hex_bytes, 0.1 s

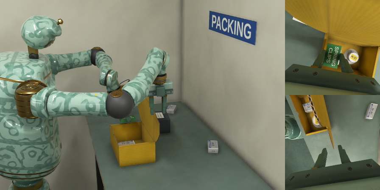R 49 526 1370, 0 100 4, 97 -1 24, 36. L -84 639 1595, 36 93 10, 25 1 -97, 44. Base. Camera 782, -1 32 95, 100 2 0

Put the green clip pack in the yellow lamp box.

800800800800800800ABE7F587C8338008008009DC800800800
